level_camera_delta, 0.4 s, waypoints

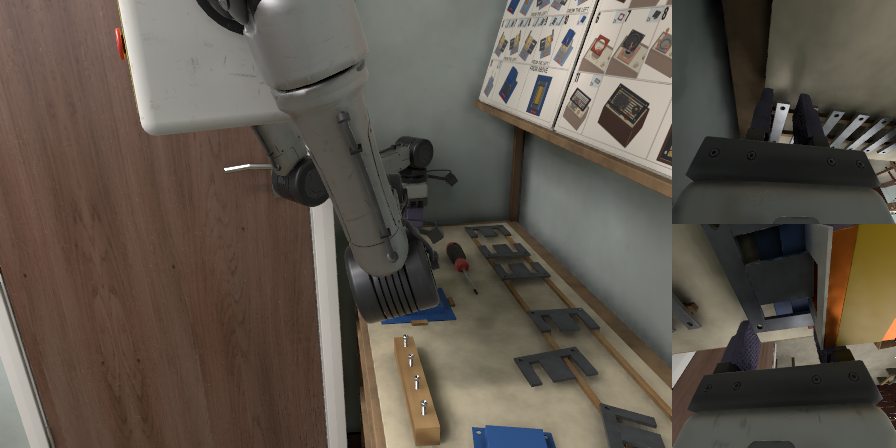R 67 448 896, 0 100 0, 2 0 -100, 63. L 172 448 1223, 0 100 0, 3 0 -100, 26. Base. Camera 489, -2 34 94, 100 5 0

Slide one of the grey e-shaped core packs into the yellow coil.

R499499495500500500490 L500500500500500500500
